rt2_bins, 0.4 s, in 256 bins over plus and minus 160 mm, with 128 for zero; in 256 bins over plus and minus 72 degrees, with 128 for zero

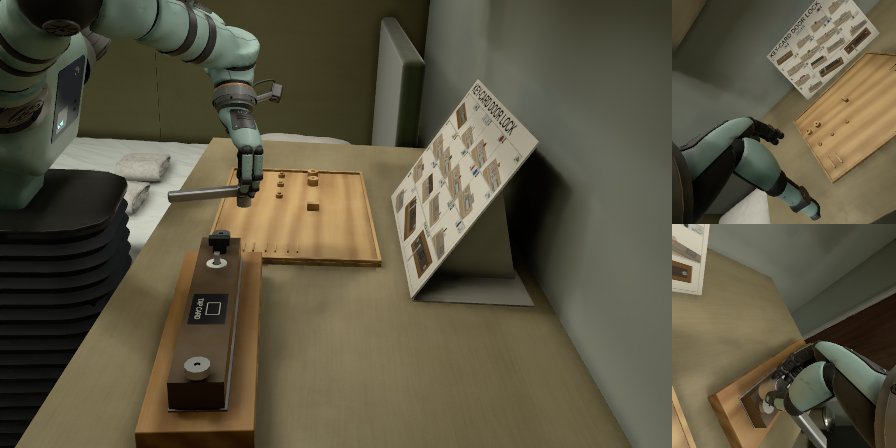R 458 -337 981, -9 -3 -100, 24 -97 1, 14, tips 13 24 104, 21 50 105, 4 51 106. L 384 132 1084, 0 0 -100, -100 0 0, 81, tips 13 10 103, 18 -89 104, 3 -90 105. Base. Camera 474 -1218 1327, 13 90 -41, 99 -12 5

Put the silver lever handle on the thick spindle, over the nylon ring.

0 104 66 112 126 129 107 255 128 128 128 128 128 128 128 128 128 128 127 128 128 128 128 0 128 128 128 128 128 128 128 128 128 128 128 128
